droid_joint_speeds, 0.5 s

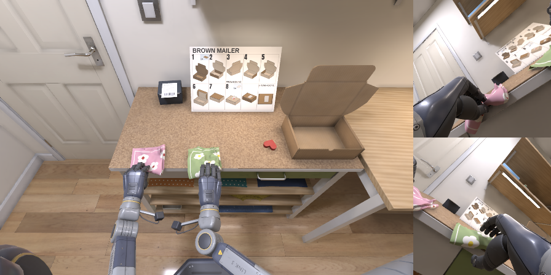R joints -17 -6 -34 74 -110 -55 116, 448 5 823, 80 0 -60, 60 1 80, 58, tips 15 11 124, 21 83 125, 4 83 125, -13 83 122, -27 86 109. L joints 38 -16 -14 76 138 -38 -148, 485 239 809, 82 0 -57, -57 0 -82, 0, tips 15 -38 126, 21 -53 126, 3 -53 127, -13 -49 123, -27 -49 109. Torso joints 624. Base. Head 0 51. Camera 107 0 1479, 63 0 -78, 0 -100 0

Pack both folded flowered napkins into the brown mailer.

[-0.01, 0.04, 0.00, -0.08, -0.07, -0.05, 0.11, 0.40, 0.000, 0.000, 0.000, 0.000, 0.000, 0.000, 0.000, 0.000, 0.000, 0.000, 0.000, 0.000, 0.000, 0.000, 0.000, 0.00, 0.00, 0.00, 0.00, 0.00, 0.00, 0.00, 1.00, 0.000, 0.000, 0.000, 0.000, 0.000, 0.000, 0.000, 0.000, 0.000, 0.000, 0.000, 0.000, 0.000, 0.000, 0.000, 0.000, 0.000, 0.000, 0.000, 0.00, 0.00]
